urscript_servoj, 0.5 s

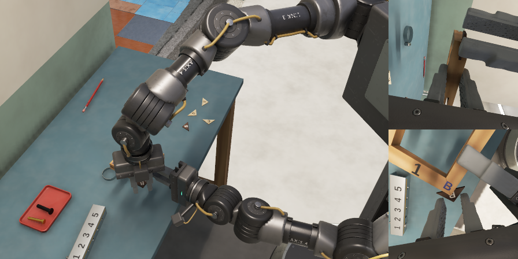R joints 99 4 -126 47 -70 30 54, 674 -183 132, -1 0 -100, -99 16 1, 23. L joints 34 -13 -42 61 -12 -2 -75, 634 -232 125, 58 -81 0, 0 0 100, 19. Torso joints 759. Camera 814 457 1014, -27 -63 -73, -92 39 1
servoj([1.7234, 0.0724, -2.1918, 0.8175, -1.2139, 0.5258, 0.9511]) # right
rq_move(201) # right
servoj([0.5935, -0.2260, -0.7414, 1.0661, -0.2070, -0.0342, -1.3173]) # left
rq_move(211) # left
set_torso([0.759])

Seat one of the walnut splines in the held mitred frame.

servoj([1.7286, 0.1012, -2.1799, 0.8506, -1.2143, 0.5071, 0.9510]) # right
servoj([0.5930, -0.2255, -0.7412, 1.0666, -0.2068, -0.0327, -1.3174]) # left
rq_move(255) # left
